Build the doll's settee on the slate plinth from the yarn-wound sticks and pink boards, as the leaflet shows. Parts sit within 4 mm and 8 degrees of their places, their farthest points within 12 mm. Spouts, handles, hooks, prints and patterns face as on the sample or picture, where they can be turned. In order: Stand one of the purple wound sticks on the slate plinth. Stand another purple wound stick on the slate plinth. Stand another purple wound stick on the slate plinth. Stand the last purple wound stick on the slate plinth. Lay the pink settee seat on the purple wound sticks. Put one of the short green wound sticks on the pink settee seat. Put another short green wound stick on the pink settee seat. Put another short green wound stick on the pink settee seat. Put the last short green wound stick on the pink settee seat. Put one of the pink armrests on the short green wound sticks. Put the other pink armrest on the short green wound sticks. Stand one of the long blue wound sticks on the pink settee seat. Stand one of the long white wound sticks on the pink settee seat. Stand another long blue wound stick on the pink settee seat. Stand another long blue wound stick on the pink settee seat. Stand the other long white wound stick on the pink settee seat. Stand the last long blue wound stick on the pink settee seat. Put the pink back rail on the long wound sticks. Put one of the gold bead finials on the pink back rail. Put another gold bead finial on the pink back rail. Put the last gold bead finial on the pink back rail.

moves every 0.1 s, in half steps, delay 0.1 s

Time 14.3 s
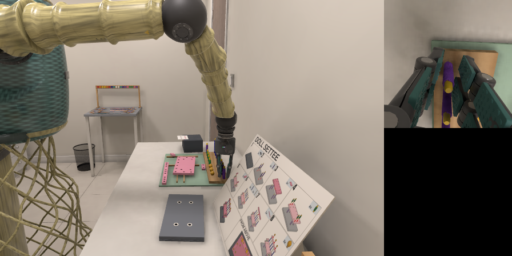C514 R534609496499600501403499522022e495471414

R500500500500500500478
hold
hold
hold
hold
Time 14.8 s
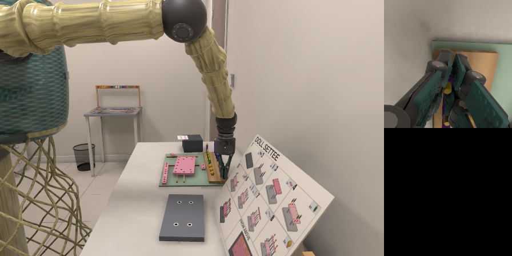C514 R534609496499600501403499522004e495471414

hold
R499484501
R499468499
R492460488e495472476
R484462472500498500500e492472464
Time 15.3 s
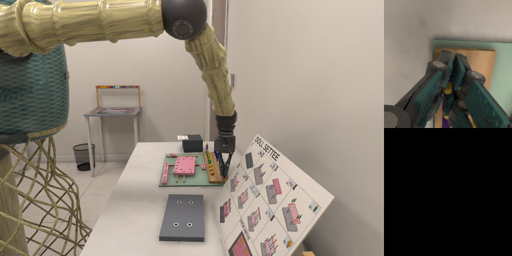C514 R534606496499600501403499523004e494469414

R472472448500496500500e487468445
R461482427500494500500e482466430
R456490414500492500500e479472422
R453490412499492501500e476476422
R452494410499492501500e473480422
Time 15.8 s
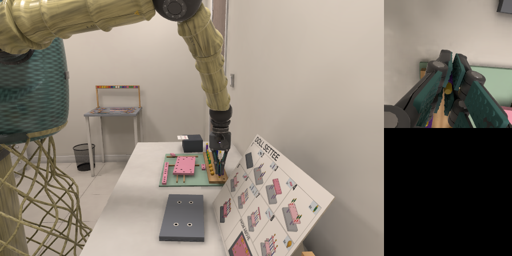C514 R527599481501600501402500518004e491460398

R453494412499492501500e471480422
R453494412499494501500e468482422
R452494410499494501500e463484418
R452494410500492500500e459486417
R453494412500492500500e456488420
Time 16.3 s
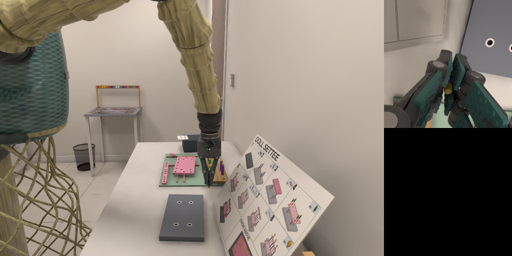C514 R515598456500600501401500512004e483455376

R453494412499494501500e452490419
R453494412499494501500e448492421
R456498420499494501500e451496429
R463504431499494501500e457502440
R475512453499496501500
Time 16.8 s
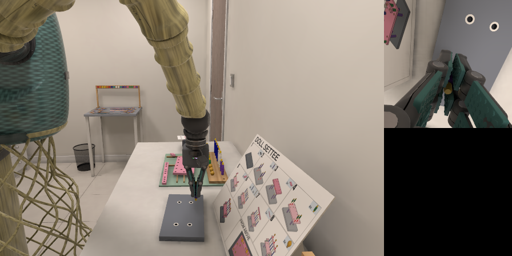C514 R503596432500600501400500505004e470453354

R487516475
R495512493500498500500
R499504499
hold
hold
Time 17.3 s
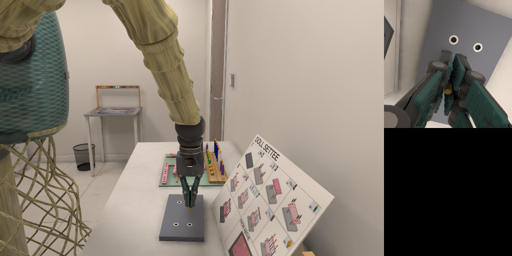C514 R499599425500600501400500503004e466454348

R500504492
R499512480
R497520470499500499500
R497526468
R498526479e497518492
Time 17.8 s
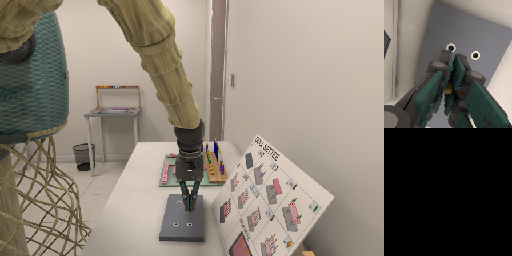C514 R499602421500600501400500503004e465455346

R498522493
R500512500
hold
R499498501
hold
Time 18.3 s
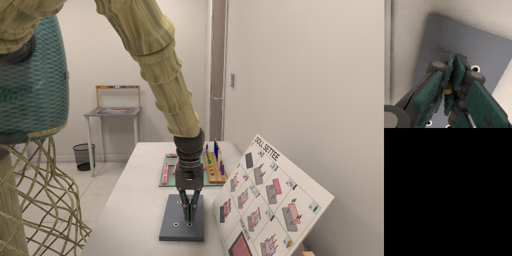C514 R499606418500600500400500503004e465458346

hold
hold
R499502501
R499504501
R499506501
R501508501
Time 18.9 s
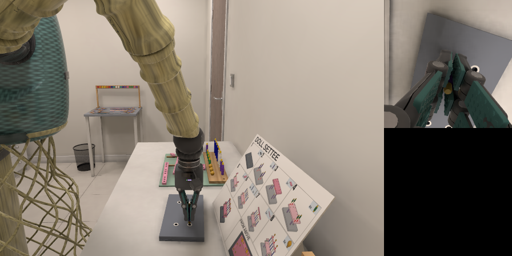C514 R499607418500600500400500503004e465458346

R500508500
R499508501
R499506501
R499508501
R500508500
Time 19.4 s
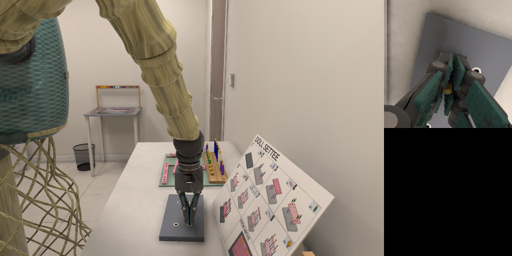C514 R499609418501600500400501503004e466459347

R500508500
R499508501
R499510501
R499510501
R500510500
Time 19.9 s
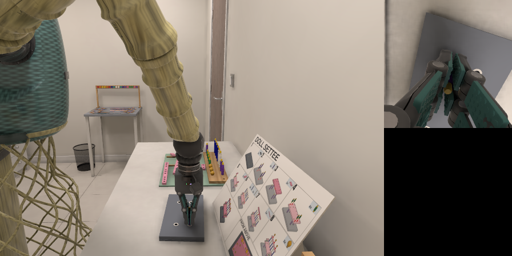C514 R499610418501600500400501503004e467460348

hold
hold
R500504500500500500516
R499500501
R499498501
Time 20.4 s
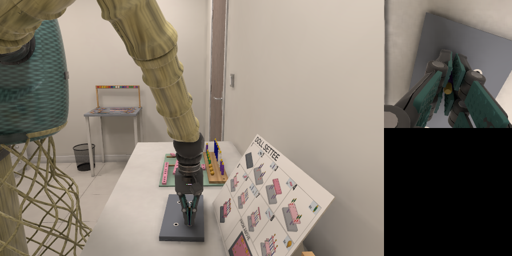C514 R499610418500600500400500503010e467460348

hold
hold
hold
hold
R500484500e489496488
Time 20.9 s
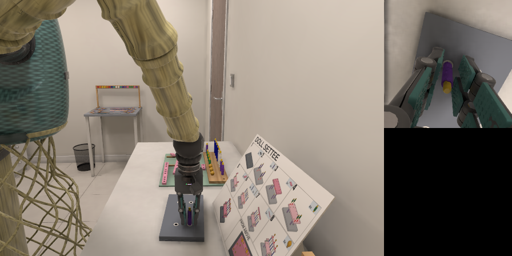C514 R499610418500600500400500502022e467460348

R500464500
R500442503
R500428508e475464483
R510428525499502501500e487466496
R518440546499504501500e508470518
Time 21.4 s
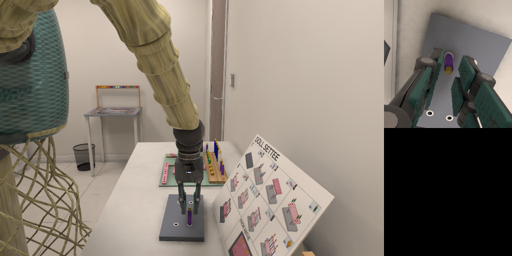C514 R499599419501600500400501503022e462454344

R529460569499506501500
R537476587500506500500
R540490596500506500500
R540498596500506500500e557502583
R539502594500506500500e552508582
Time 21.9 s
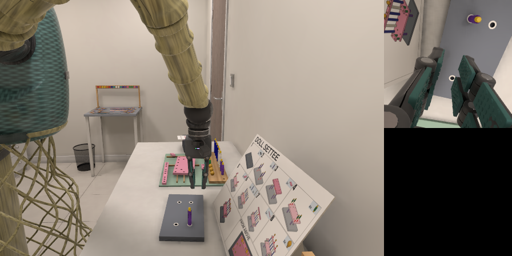C514 R507589437500600500400500507022e471448358

R539504594500506500500e548510581
R540502596501506499500e544512583
R540502596501506499500e540512582
R539502594501506499500e537516582
R539502594501506499500
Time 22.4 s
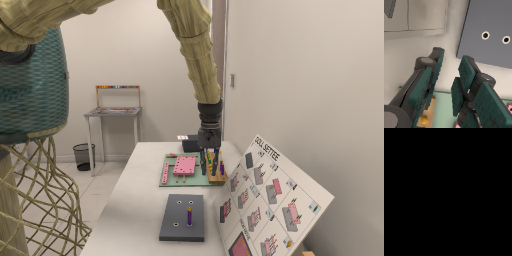C514 R517590463500600500401500513022e484451381

R540504596501506499500
R540504596501506499500e527522581
R539502594501506499500e524528578
R539502591501506499500e519524577
R537506584501506499500e517524574
